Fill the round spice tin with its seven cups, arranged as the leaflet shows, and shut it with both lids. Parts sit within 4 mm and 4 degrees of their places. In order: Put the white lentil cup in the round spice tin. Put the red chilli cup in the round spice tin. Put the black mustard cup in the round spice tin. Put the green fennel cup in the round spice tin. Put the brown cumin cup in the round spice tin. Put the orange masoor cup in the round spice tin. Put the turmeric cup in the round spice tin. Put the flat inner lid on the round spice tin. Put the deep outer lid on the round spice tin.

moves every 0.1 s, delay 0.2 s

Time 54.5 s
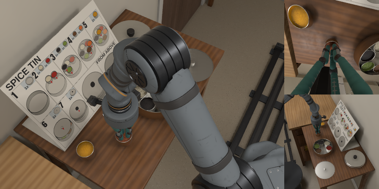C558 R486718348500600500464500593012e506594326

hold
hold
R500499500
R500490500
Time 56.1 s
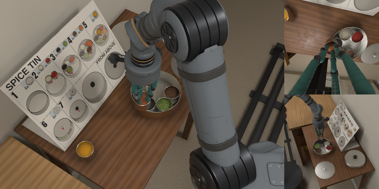C558 R502699374500600500464500593031e522586337

R527501541
R524503536
R519506529
R512507519
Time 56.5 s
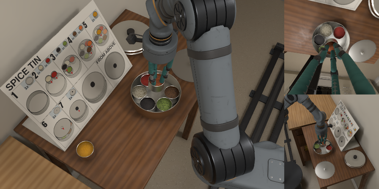C558 R514699393500600500464500593031e528589350

R507507510
R503505504
hold
hold
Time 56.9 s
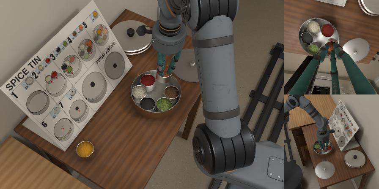C558 R520702402500600499463501593031e531592358

hold
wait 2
R499502500
R499504500
R500505500
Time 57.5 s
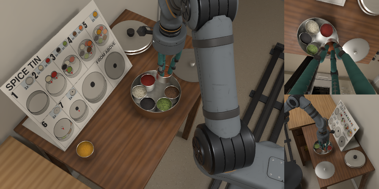C558 R521703402500600500464500593031e531592358

R500505499e498506499
R500505499
R500505500
R500506500
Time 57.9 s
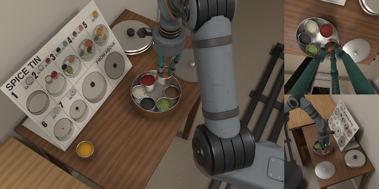C558 R521705402500600500464500593031e531594359

R500506500
R500505500
R500505500
R500506500
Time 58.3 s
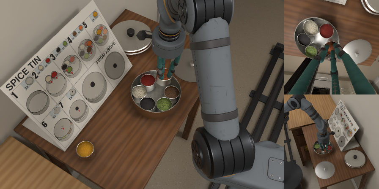C558 R520708402500600500464500593031e530596359

R501506500
R501505500
R500505500
R500505500
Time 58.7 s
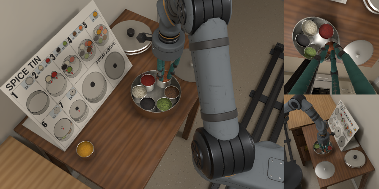C558 R521710402500600500464500593031e530597360

R500506500
R500506500
R500505500
R500505500
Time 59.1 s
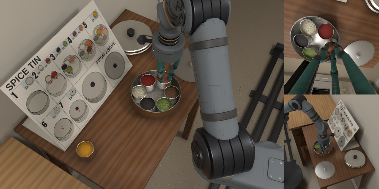C558 R521713402500600500464500593031e530598361

R500505500
R500505500
R500506500
R499505500
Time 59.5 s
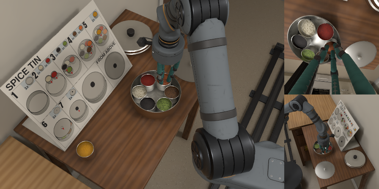C558 R521715402500600500464500593031e530600362

hold
hold
hold
R500500499500500500490
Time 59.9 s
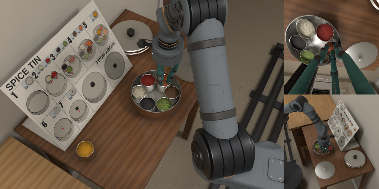C558 R520717403500600500464500593031e529601363

R500500500500500500490
R501500500500500500490
R501500500500500500485
hold
hold
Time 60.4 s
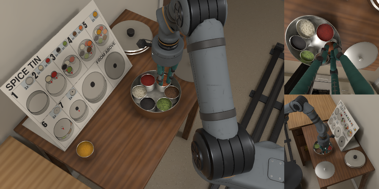C558 R520717402500600500464500593022e529601363

hold
hold
R499496500
R498485499
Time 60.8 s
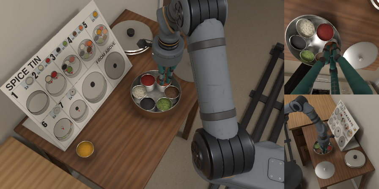C558 R521717402500600500464500593012e530601363

R493477493
R481478481
R470485470
R463493463
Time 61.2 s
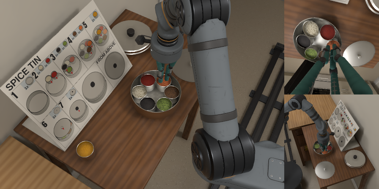C558 R518710400500600500464500593012e529597360

R462498462
R462500462
R461500461
R461500461
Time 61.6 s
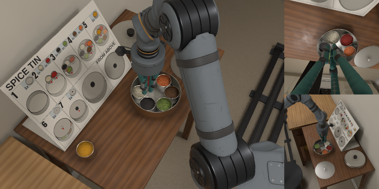C558 R503707384500600501464499593012e521593347

R461500461
R461500462
R461500461
R461500461
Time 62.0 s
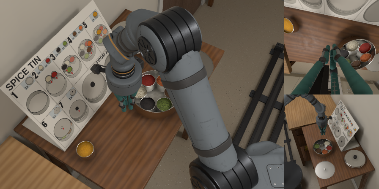C558 R486707367500600500464500593012e511592335

R462500461
R462501462
R463502463
R467504468
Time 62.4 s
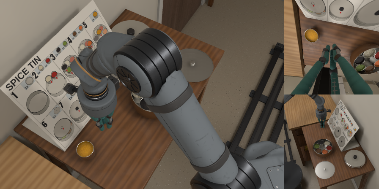C558 R469707350500600500464500593012e502593323

R475506475
R484508484
R492507492
R497504497
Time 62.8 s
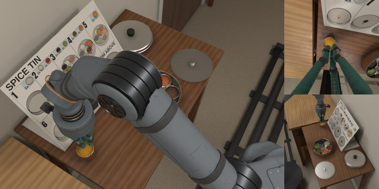C558 R457709337501600500464500593012e495597315

hold
hold
hold
hold
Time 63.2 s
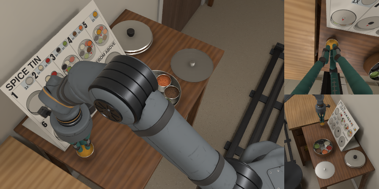C558 R455711336500600500464500593012e493598314

R501506501
R501512501
R501515501
R501514501
R500510500
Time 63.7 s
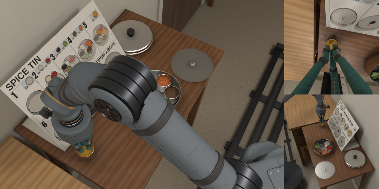C558 R456713336500600500464500593012e492599314

R500506500500500500522
hold
hold
R500500500
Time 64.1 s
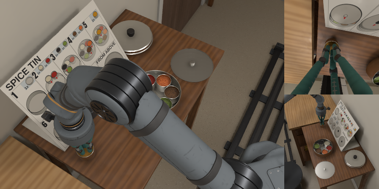C558 R456718336500600500464500593013e491602315

hold
hold
R500499500
R500490500
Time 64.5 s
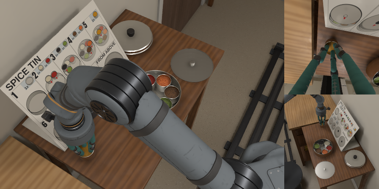C558 R456718336500600500464500593031e491602315

R500478500
R502466502
R506460505
R517468516
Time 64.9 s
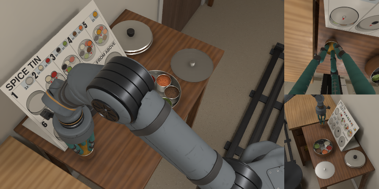C558 R456713336500600500464500593031e492599314

R529480528
R537491535
R539498536
R539500535
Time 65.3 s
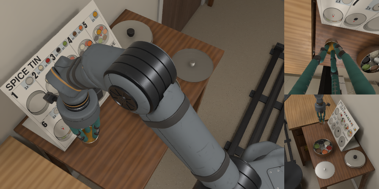C558 R463700343500600500464499593031e501591316

R538500536
R538500536
R539500536
R539500536
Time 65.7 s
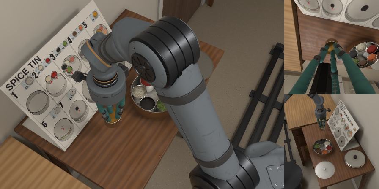C558 R479699358500600500463500593031e510588326

R538500536
R538500535
R538501534
R534503530
